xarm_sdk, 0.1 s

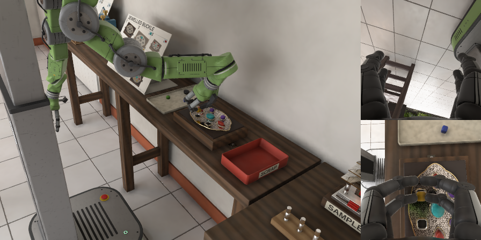R 450 -193 866, -1 52 -85, 100 1 -1, 1, tips 18 -11 128, 18 7 127, -18 14 131, -18 -14 130. L -6 439 592, -34 8 -94, 24 -96 -17, 126, tips 18 74 147, 18 -74 147, -18 -74 147, -18 74 147. Base. Camera -211 -1054 1478, 48 70 -53, 84 -55 3
right.set_servo_cartesian([450.2, -193.4, 866.5, -179.6, -31.4, 90.4])
right.set_gripper_position(8)
right.move_thumb(18.4, -10.7, 128.1)
right.move_index(18.4, 6.5, 126.8)
right.move_middle(-18.4, 14.3, 130.6)
right.move_ring(-18.4, -14.0, 130.4)
left.set_servo_cartesian([-6.3, 439.3, 592.3, -169.6, 18.0, 17.3])
left.set_gripper_position(850)
left.move_thumb(18.4, 74.0, 146.6)
left.move_index(18.4, -74.1, 146.5)
left.move_middle(-18.4, -74.1, 146.5)
left.move_ring(-18.4, 74.0, 146.6)
base.move(0.0, 0.0, 0.0)

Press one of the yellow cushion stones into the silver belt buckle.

right.set_servo_cartesian([449.9, -193.1, 866.4, -180.0, -31.1, 90.6])
right.set_gripper_position(10)
right.move_thumb(18.4, -11.1, 128.4)
right.move_index(18.4, 7.0, 127.0)
right.move_middle(-18.4, 6.3, 125.9)
right.move_ring(-18.4, -6.1, 125.8)
left.set_servo_cartesian([-6.6, 439.3, 592.3, -169.7, 18.0, 17.2])
left.move_ring(-18.4, 74.1, 146.5)
